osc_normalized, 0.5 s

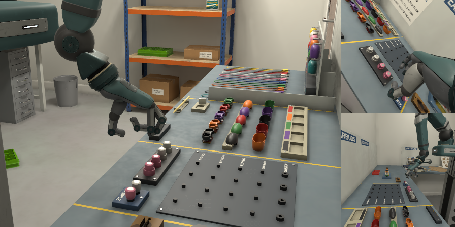R 324 219 898, 0 0 -100, 80 60 0, 29, tips 16 17 107, 16 77 108, 7 44 74. Camera 861 -394 1227, -56 77 -32, 81 59 1

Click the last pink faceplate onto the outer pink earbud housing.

[-0.005, -0.004, 0.011, 0.000, 0.000, 0.000, 0.40, 0.000, 0.000, 0.000, 0.000, 0.000, 0.000, 0.000, 0.000, 0.000]
